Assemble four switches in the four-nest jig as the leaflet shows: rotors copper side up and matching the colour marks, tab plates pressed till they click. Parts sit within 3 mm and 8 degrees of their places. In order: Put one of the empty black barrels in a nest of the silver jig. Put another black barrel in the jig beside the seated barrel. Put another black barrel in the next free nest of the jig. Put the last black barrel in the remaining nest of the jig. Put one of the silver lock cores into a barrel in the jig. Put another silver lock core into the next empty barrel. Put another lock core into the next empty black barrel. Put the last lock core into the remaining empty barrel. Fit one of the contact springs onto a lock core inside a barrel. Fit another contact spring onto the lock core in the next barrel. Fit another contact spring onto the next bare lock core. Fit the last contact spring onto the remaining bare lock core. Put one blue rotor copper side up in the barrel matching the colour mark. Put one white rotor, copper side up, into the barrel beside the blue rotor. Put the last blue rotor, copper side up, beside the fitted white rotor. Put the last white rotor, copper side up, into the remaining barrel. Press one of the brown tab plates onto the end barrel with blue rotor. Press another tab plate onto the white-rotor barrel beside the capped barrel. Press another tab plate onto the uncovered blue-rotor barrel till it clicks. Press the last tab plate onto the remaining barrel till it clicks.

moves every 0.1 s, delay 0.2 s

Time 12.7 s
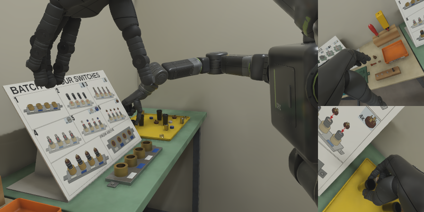C513 R475574498500600499401500517011t515528624i515563625m506544571r490540562l479539557e568518534 L486509326500600500599500487096t515512623i521394624m504394625r487393622l472396602e550511278

R502471499e501487500
R504464495m500500497r500500497l500500498
R508462489
R513468482t501518495m500500497r500501498l500500498
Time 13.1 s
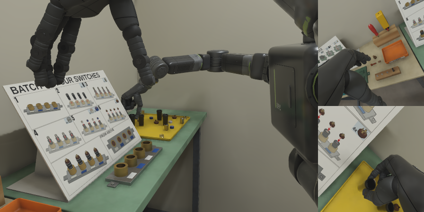C513 R475564498500600499401500517011t515528624i516563625m506544567r491540559l479540554e568514534 L486509326500600500599500487096t515512623i521394624m504394625r487393622l472396602e550511278

R517478476500501500500
R521489468m500501497r499501499l500501499
R523495459
R522498452e485491491
